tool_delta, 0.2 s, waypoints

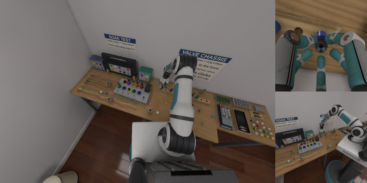R 292 869 647, 0 100 0, -50 0 86, 35, tips 0 -25 146, 25 -8 147, 15 20 146, -15 21 147, -25 -8 147. Base. Camera 952, 0 84 55, 100 0 0

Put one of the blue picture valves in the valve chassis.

R500501522500500500500t500501500i500500500m500500500r501499500l500500500
